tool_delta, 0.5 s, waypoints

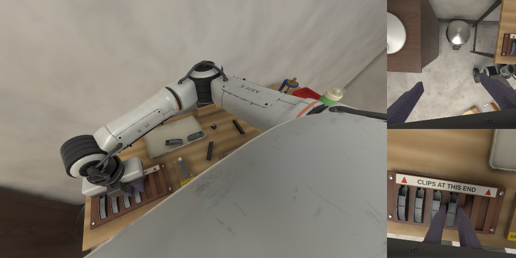R -198 477 107, 0 100 0, 92 0 40, 25. L -549 187 -151, 0 100 0, 82 0 57, 128. Base. Head -35 52. Camera 1312, 0 79 61, 100 0 0

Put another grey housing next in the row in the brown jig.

R501502488500500499500 L500500500 B500500500
